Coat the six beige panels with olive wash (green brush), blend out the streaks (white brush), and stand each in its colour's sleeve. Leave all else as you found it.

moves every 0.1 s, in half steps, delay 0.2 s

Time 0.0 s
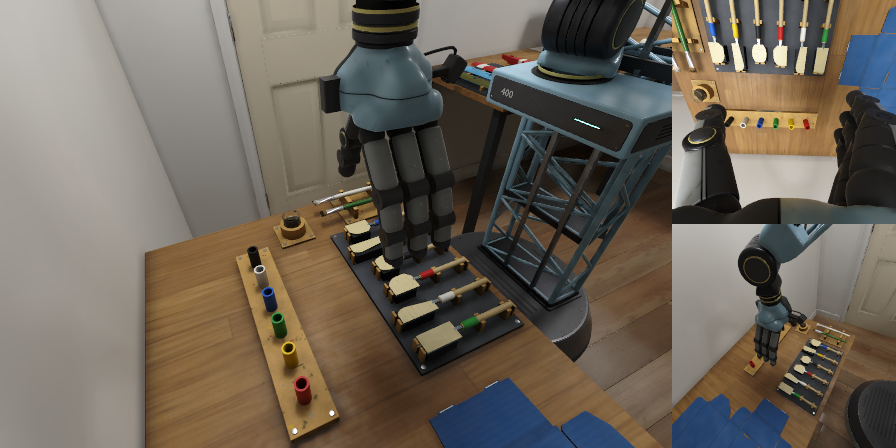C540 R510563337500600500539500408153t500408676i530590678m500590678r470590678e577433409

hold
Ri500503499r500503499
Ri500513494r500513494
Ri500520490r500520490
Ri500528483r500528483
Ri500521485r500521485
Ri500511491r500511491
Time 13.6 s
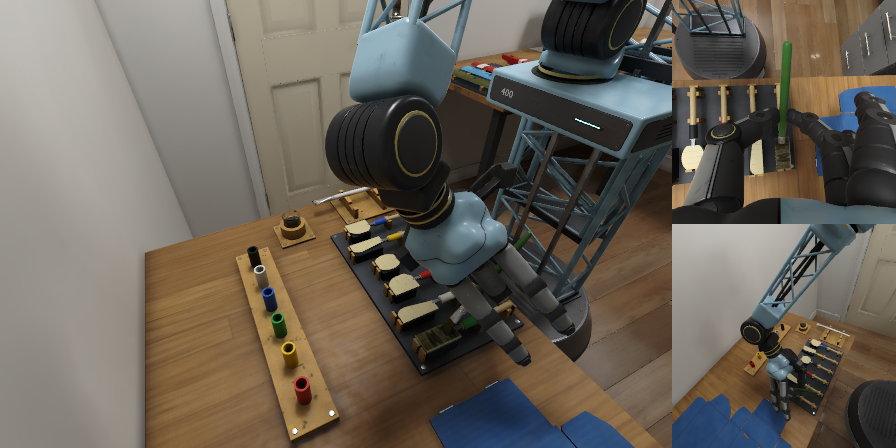C540 R547595328557582509528490405004t500484675i530599675m500511677r470599675e548461397

R465498486
R475490498
R487480508
R494480511
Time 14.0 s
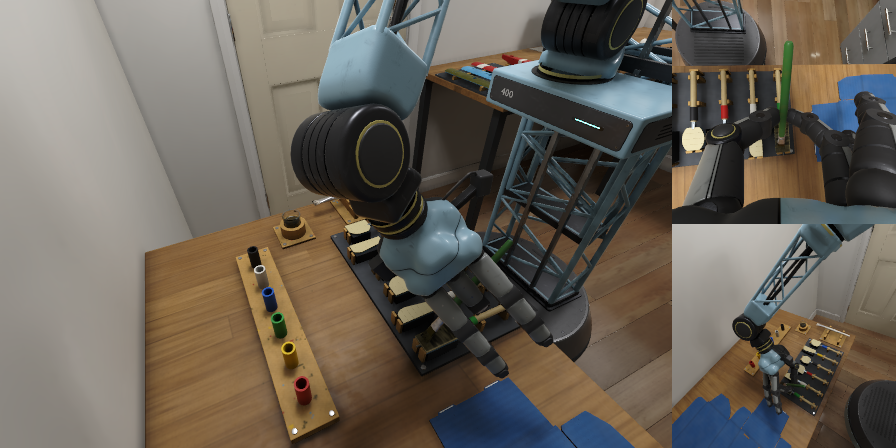C540 R539595324557582509528491405004t500484675i530599675m500511677r470599675e545466395

hold
hold
hold
R488502528
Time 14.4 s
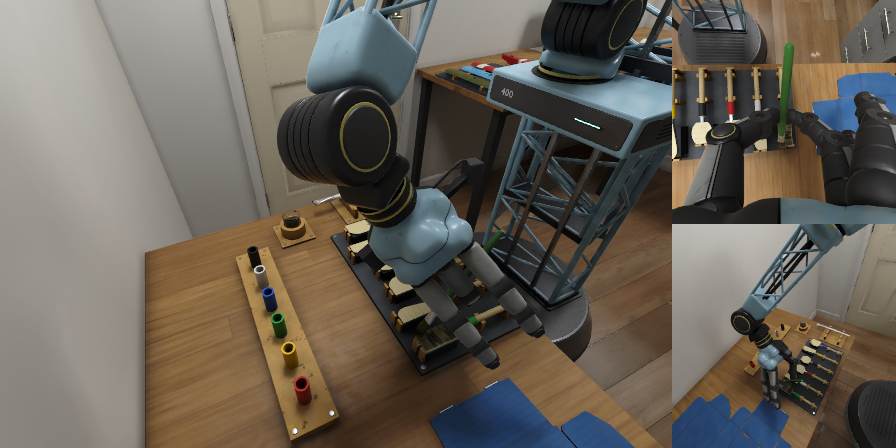C540 R537592326557582509528490405004t500484675i530599675m500511677r470599675e546464397

R479506550498500499500
R479512548
R490518528
R513516517
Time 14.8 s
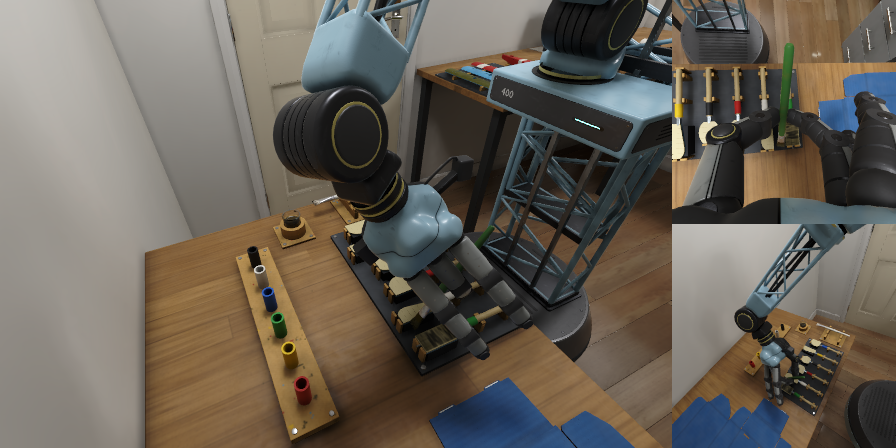C540 R535593331557582508528490405004t500484675i530599675m500511677r470599675e545463400

R528506516
R538498517e518478502
R541500516
R541500516
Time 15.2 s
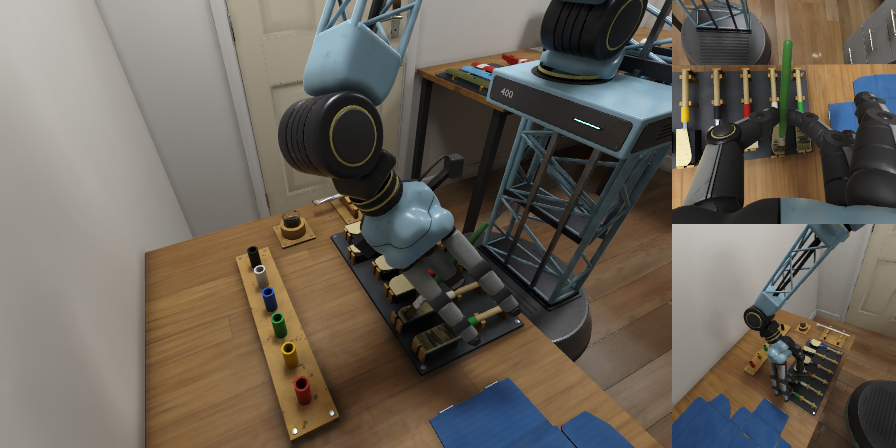C540 R537595336557582508528490405004t500484675i530599675m500511677r470599675e544462402

R537498515
R523500514
R503500510t500522489m500470484
R480500502
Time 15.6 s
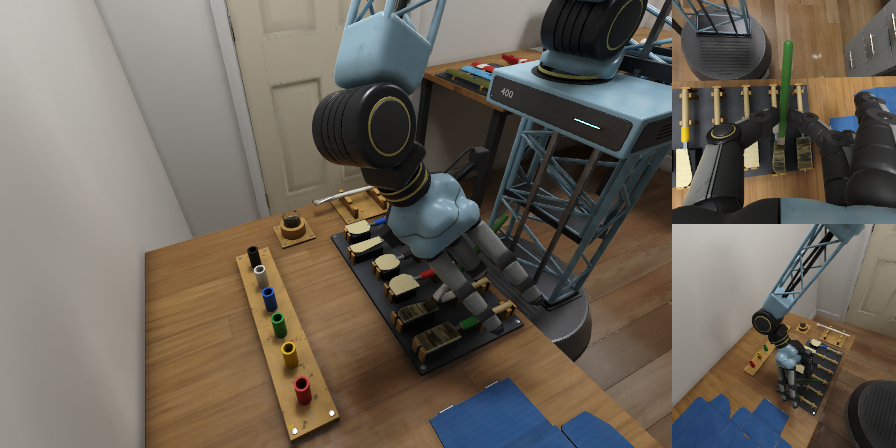C540 R545595339557582508528490405004t500484675i530599675m500511677r470599675e548457403

R465500492
R458502488
R458502488
R459502484
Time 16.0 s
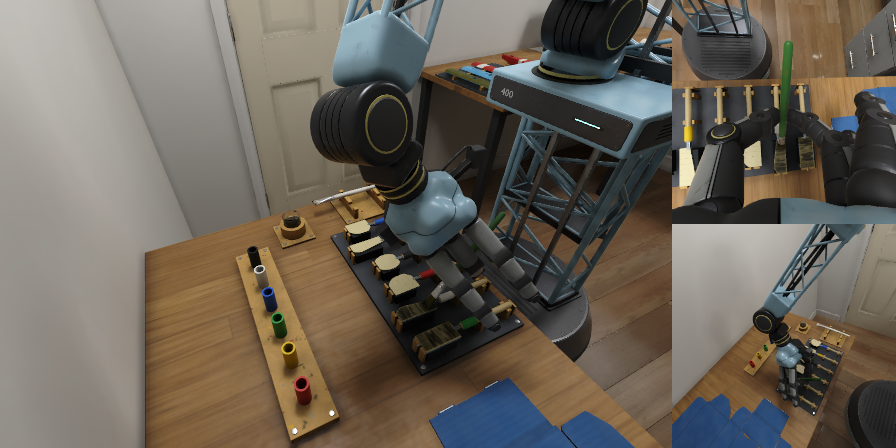C540 R542595339557582508528490405004t500484674i530599675m500511677r470599675e547458404

R462498483
R475490494
R487478513
R496482543
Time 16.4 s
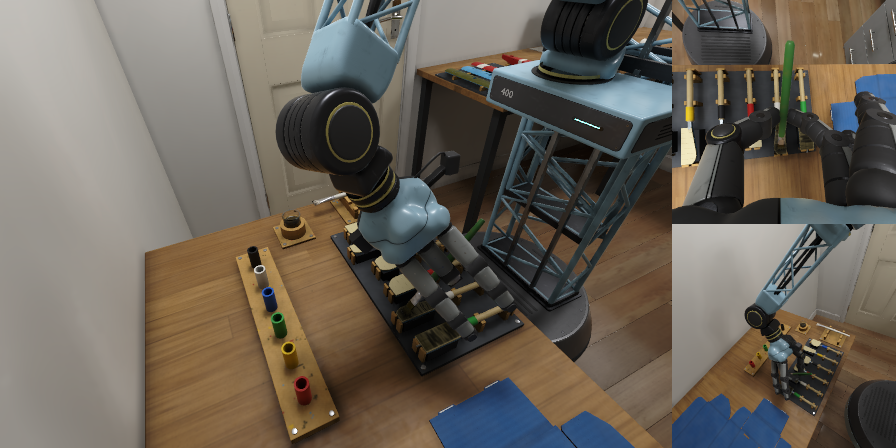C540 R534595336557582508528490405004t500484674i530599675m500511677r470599675e544463402

R499496565
R502514556
R504520533
R519516519
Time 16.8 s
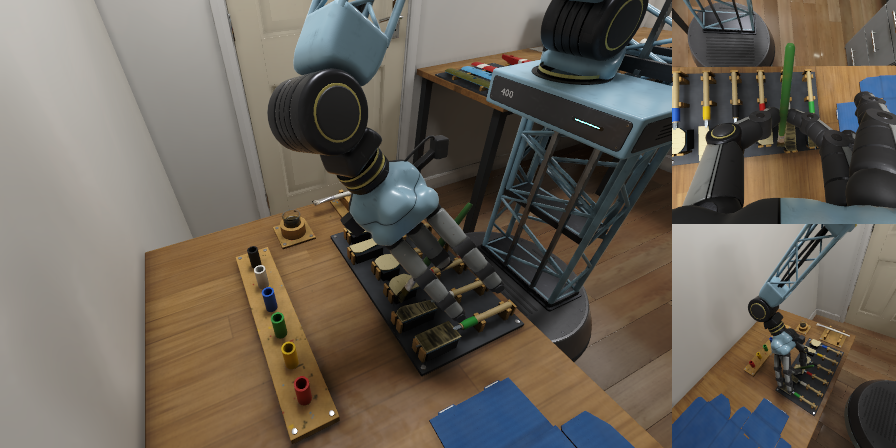C540 R532593344557582508528490405004t500484674i530599675m500511677r470599675e544459407

R531506519
R540498520
R537498517
R518500523
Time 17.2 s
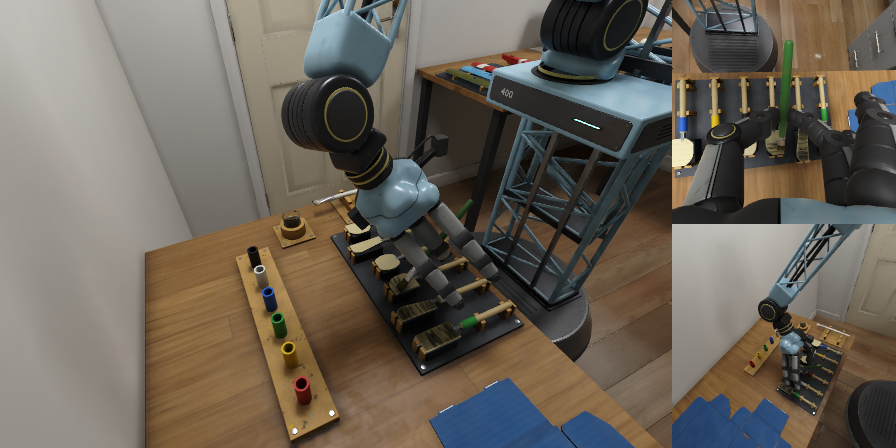C540 R536595350557582508528490405004t500484674i530599675m500511677r470599675e545457410

R497500528
R473500516
R463500498
R460502480
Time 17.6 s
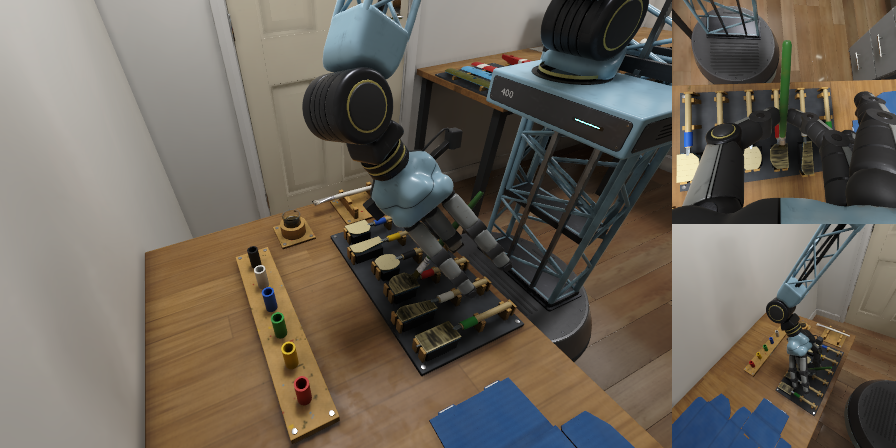C540 R540595354557582508528490405004t500484674i530599675m500511677r470599675e546454412

R467500474
R480488478
R493478489e509494492
R501482498
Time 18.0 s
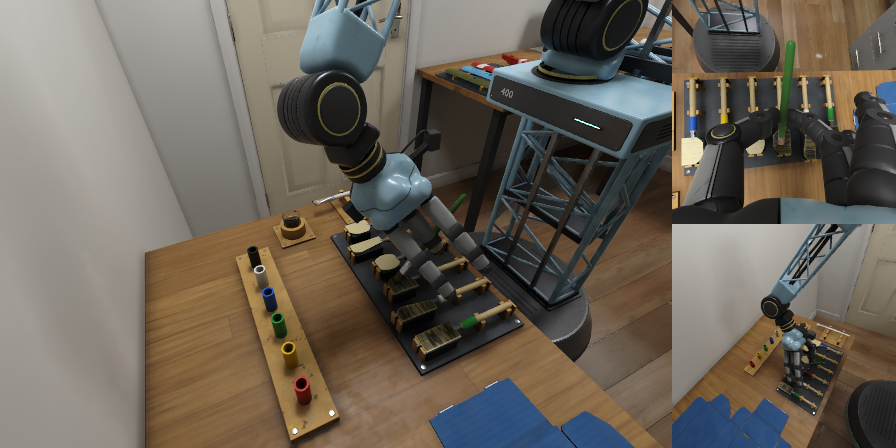C540 R532595352557582508528490405004t500484674i530599675m500511677r470599675e543458411

hold
hold
R490496511
R475490523
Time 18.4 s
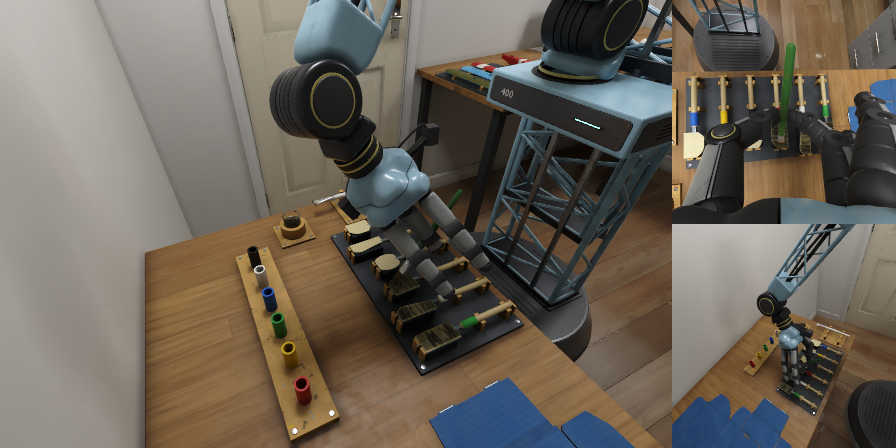C540 R531592350557582508528490405004t500484674i530599675m500511677r470599675e545457410

R454484543
R438480559
R428478568
R425478572
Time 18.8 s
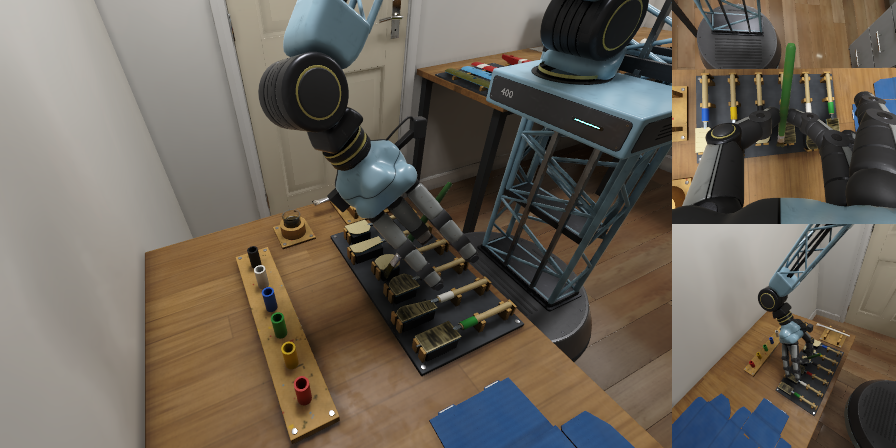C540 R526590355557582508528490405004t500484674i530599675m500511677r470599675e544456413

R422482573501498498500
R422486573
R422492575
R424494575
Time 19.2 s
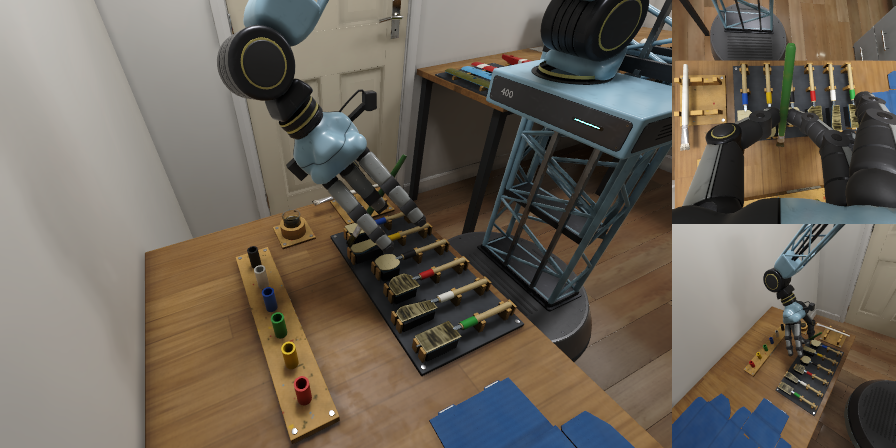C540 R511586370557581508528489405004t500484674i530599675m500511677r470599675e540457422

R424498575
R424500574
R432508563
R442518552
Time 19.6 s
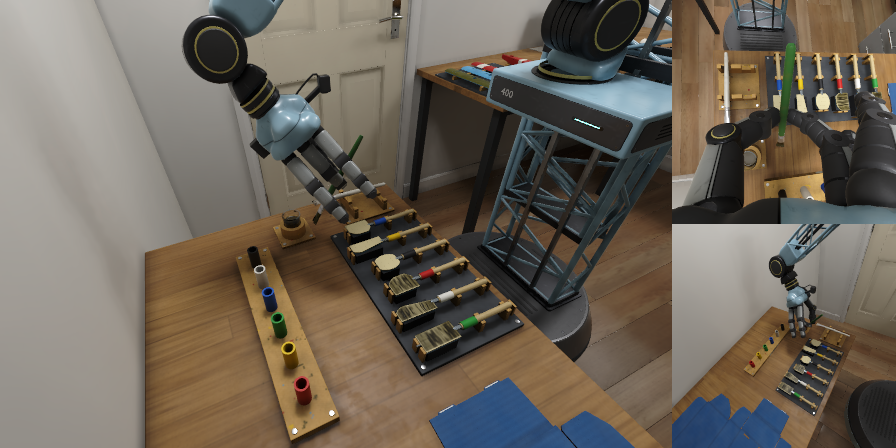C540 R494584386558581508529489405004t500484674i530599675m500511677r470599675e535461429

R464532530
R486544510
R498546499
R501536498
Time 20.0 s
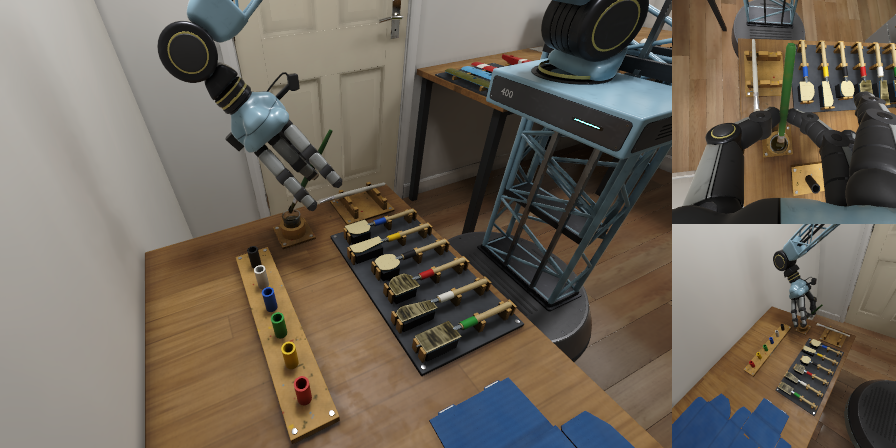C540 R482588397558581508528489405004t500484674i530599675m500511677r470599675e529468433

R500520500
R502504501
R501486498
R500472500
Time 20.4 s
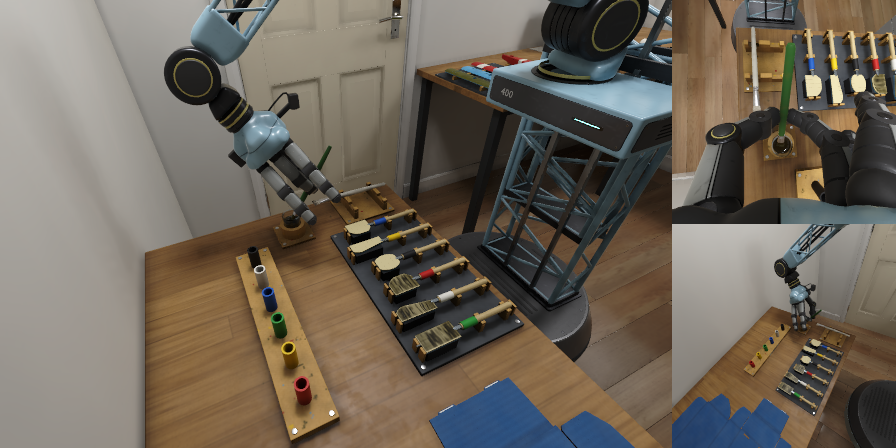C540 R482596397558581508529489405004t500484674i530599675m500511677r470599675e526472432

R504458501
R506452502
R504466501
R502488501
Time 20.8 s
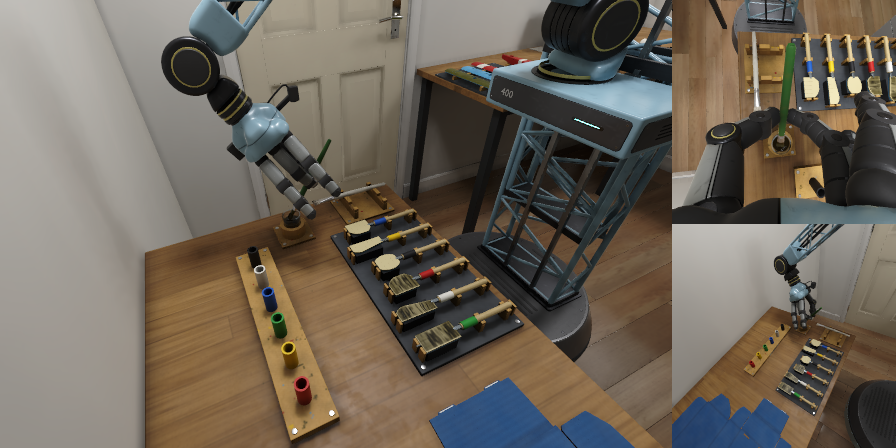C540 R482591397558581508529489405004t500484674i530599675m500511677r470599675e528469433

hold
hold
R511498491
R524496479
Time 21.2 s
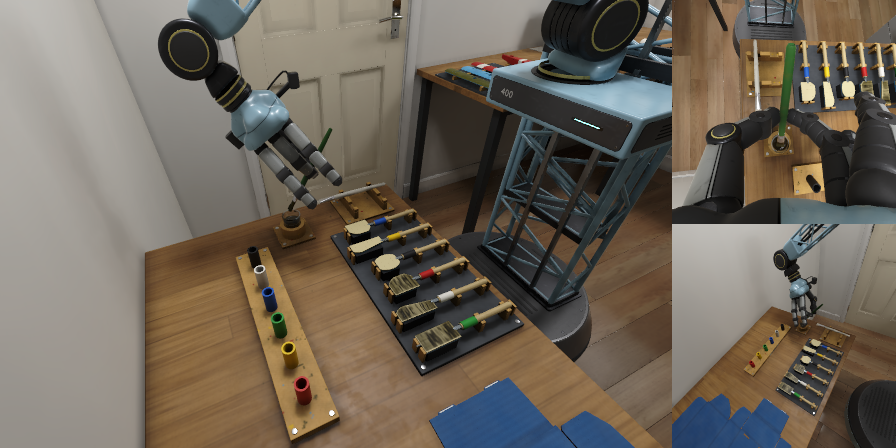C540 R482586398558581508529489405004t500484674i530599675m500511677r470599675e529467434

R547492461e524474479
R567492447
R578496438
R581502437
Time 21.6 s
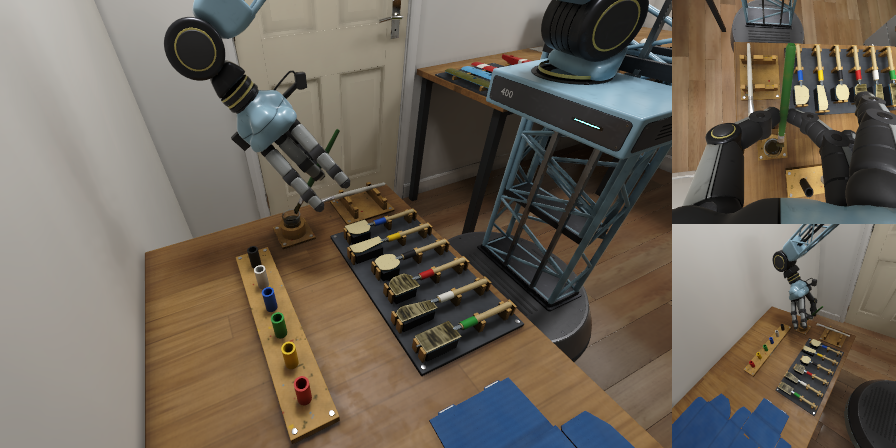C540 R488585393558581508529489405004t500484674i530599675m500511677r470599675e532464431

R583510437498500499500
R583514437
R581516435
R579516436
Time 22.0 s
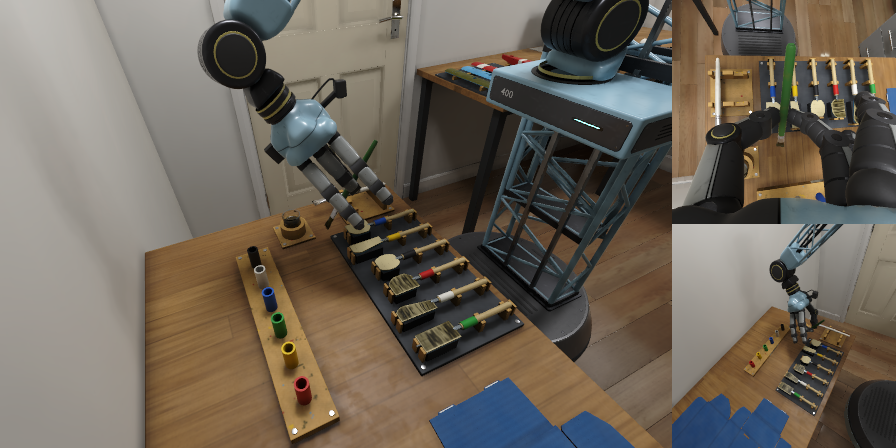C540 R505586380557581508529489405004t500484674i530599675m500511677r470599675e538458426

R572522444
R560526455
R541528467
R525526481
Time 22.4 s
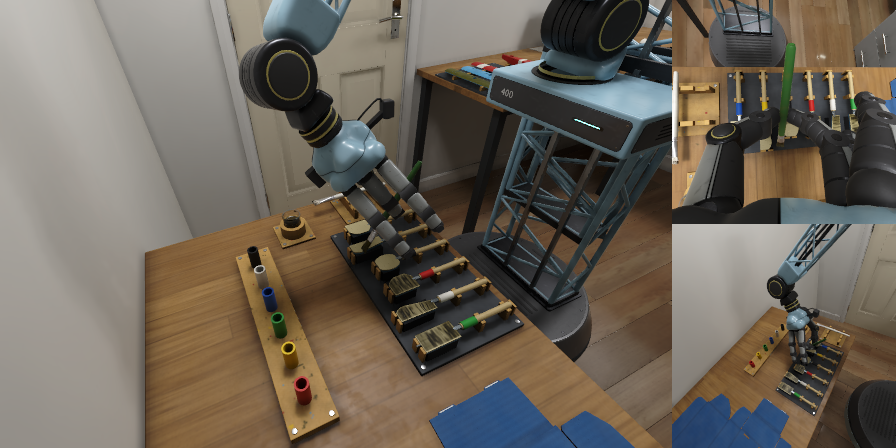C540 R521590367558581508529489405004t500484674i530599675m500511677r470599675e542456419

R525516494
R533504503
R536498512
R529498520
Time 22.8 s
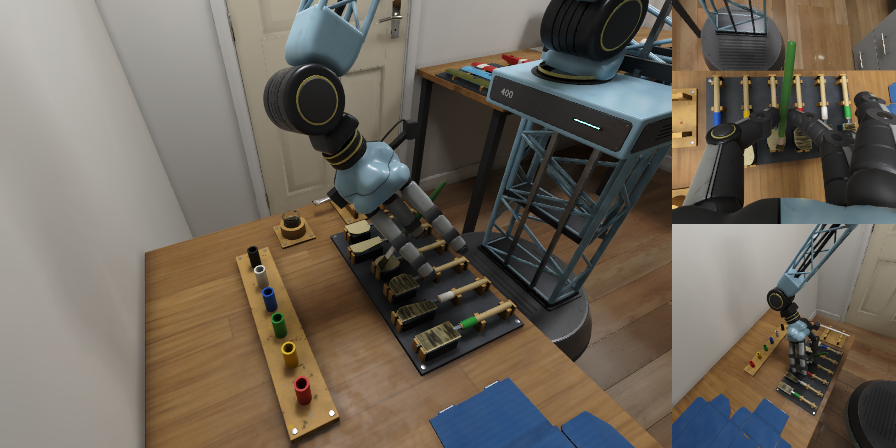C540 R528595362558581508529489405004t500484674i530599675m500511677r470599675e542457416

R512500525
R495500526
R478500516
R468500502
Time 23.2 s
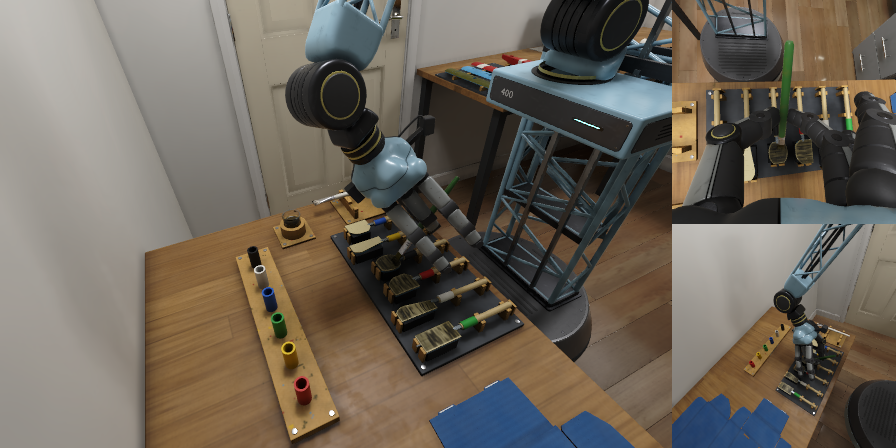C540 R534595365557581508529489405004t500484674i530599675m500511677r470599675e545453418

R465500486
R469498481
R479488493
R483480511
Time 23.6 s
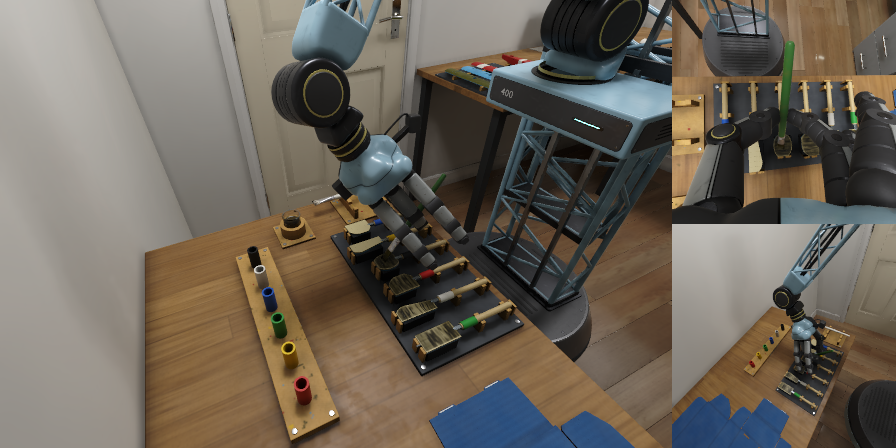C540 R529595366558581508529489405004t500484674i530599675m500511677r470599675e543455419

R465484535
R444498546
R450514540
R475520523e487514500
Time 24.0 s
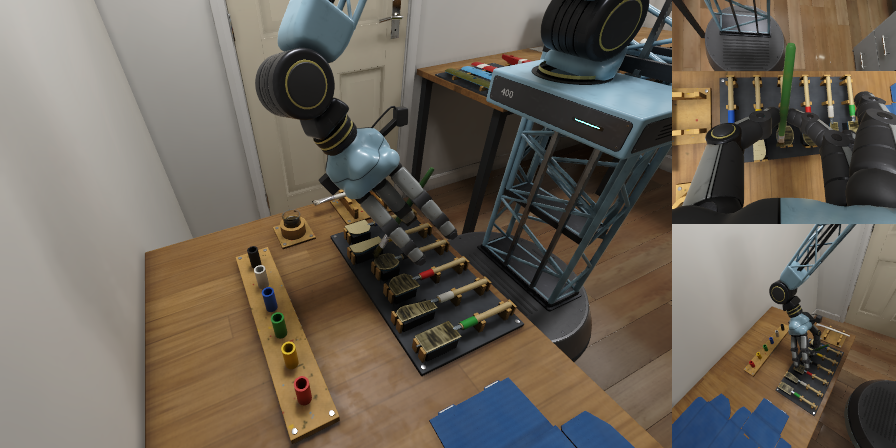C540 R523592368557581508529489405004t500484674i530599675m500511677r470599675e542455420

R509514511
R530506510
R540500518
R539498522
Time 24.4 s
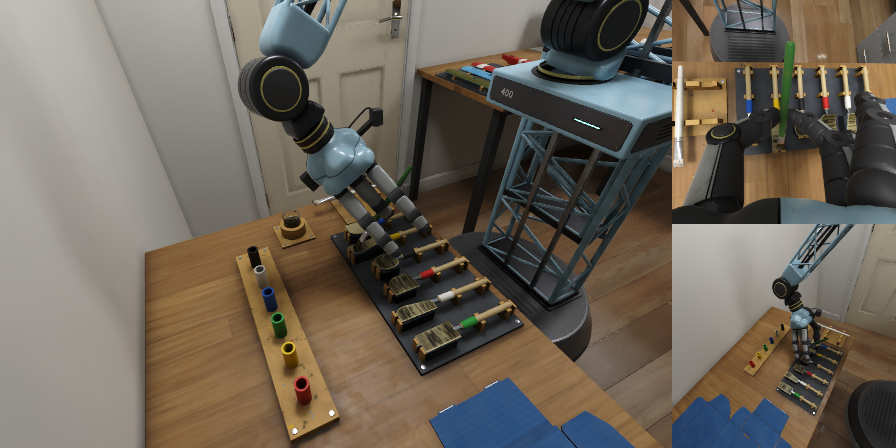C540 R517595374558581508529489405004t500484674i530599675m500511677r470599675e539458422

R537500521
R533500520
R522498516
R502500511
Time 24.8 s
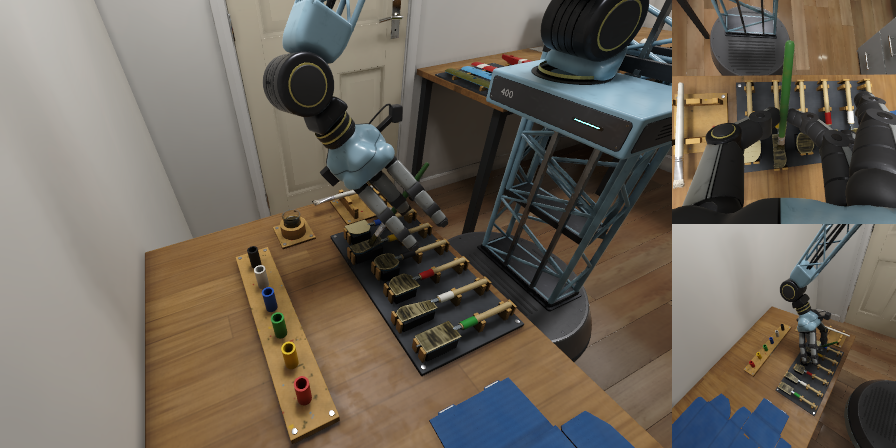C540 R525595378557581508529489405004t500484674i530599675m500511677r470599675e543453424

R482500498
R467500486
R460500480
R460502482
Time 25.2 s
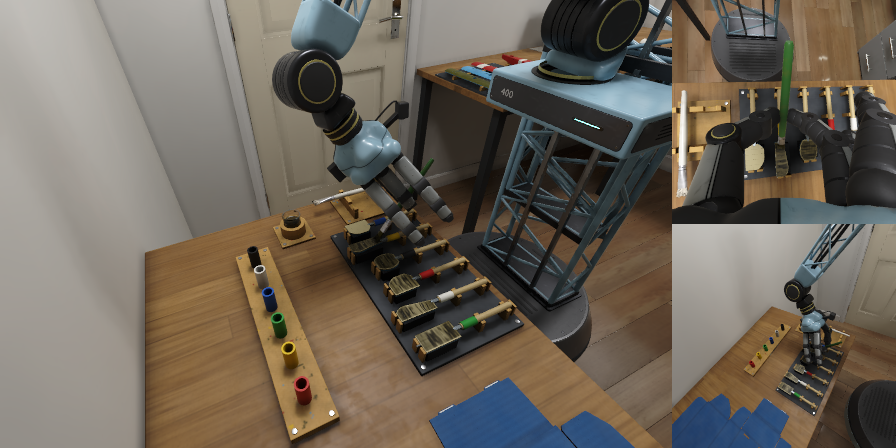C540 R527595380558581508529489405004t500484674i530599675m500511677r470599675e543452425

R462502483
R465500486
R473488497
R484478509
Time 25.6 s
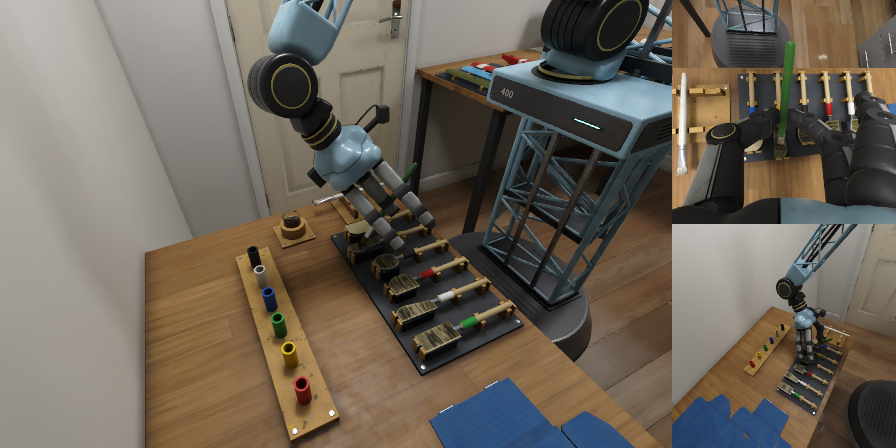C540 R518595376558581508529489405004t500484674i530599675m500511677r470599675e540457423

R494482511
hold
hold
R502498537
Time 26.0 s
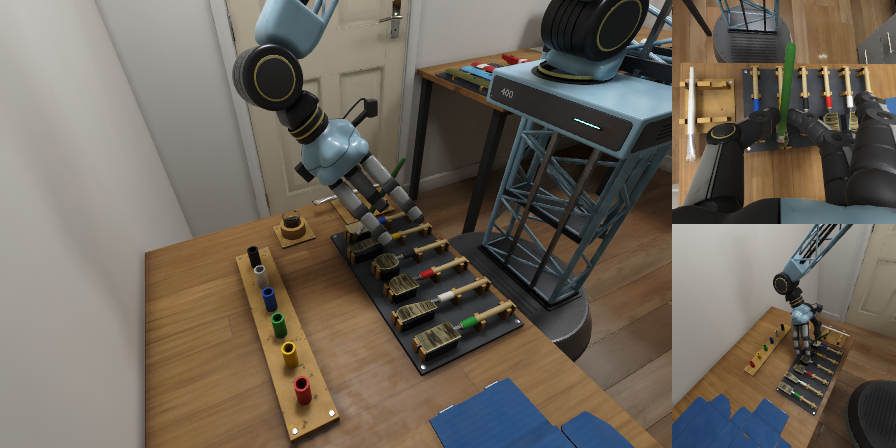C540 R514592377558581508529489405004t500484674i530599675m500511677r470599675e540457424

R501498570
R501508566500500500500
R503520535
R521518512
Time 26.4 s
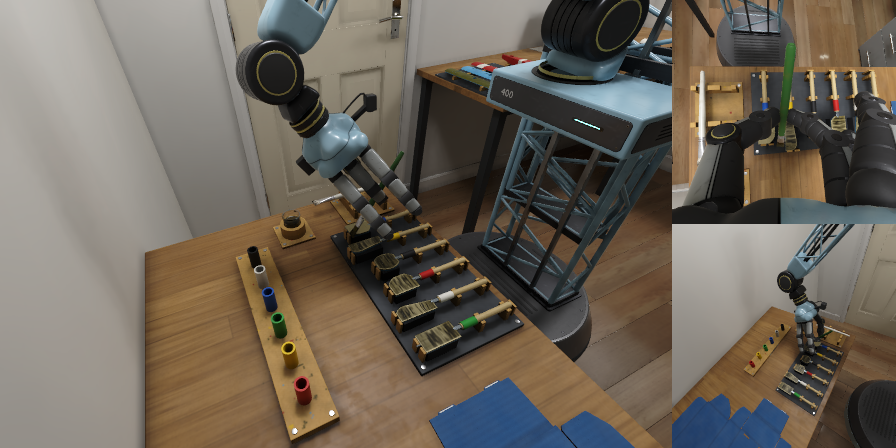C540 R515592384558581508529489405004t500484674i530599675m500511677r470599675e540455428

R538506507
R545498511
R536498519
R516500529
